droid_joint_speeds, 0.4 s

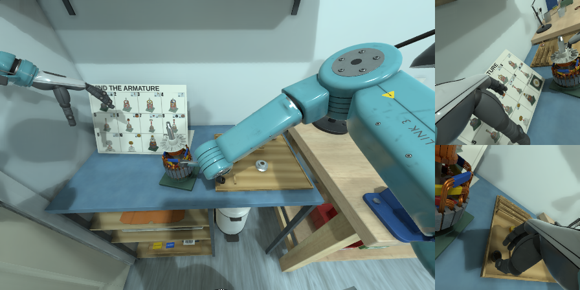R joints 118 14 -123 114 67 -83 139, 485 -100 871, 1 0 -100, 82 -57 0, 32, tips 15 23 124, 21 71 125, 4 70 125. L joints 104 34 -63 39 101 -84 -39, 666 290 1066, -5 -14 -99, -68 73 -7, 96, tips 15 12 123, 21 -106 124, 4 -106 125. Torso joints 242. Base. Head -12 42. Camera 177 -17 1303, 73 -15 -67, -21 -98 0

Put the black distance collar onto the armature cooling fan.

[-0.04, -0.01, -0.02, -0.02, -0.04, 0.02, 0.02, 0.66, 0.000, 0.000, 0.000, 0.000, 0.000, 0.000, 0.000, 0.000, 0.000, 0.00, 0.00, 0.00, 0.00, 0.00, 0.00, 0.00, 0.00, 0.000, 0.000, 0.000, 0.000, 0.000, 0.000, 0.000, 0.000, 0.000, 0.000, 0.000, 0.000, 0.000, 0.00, 0.00]
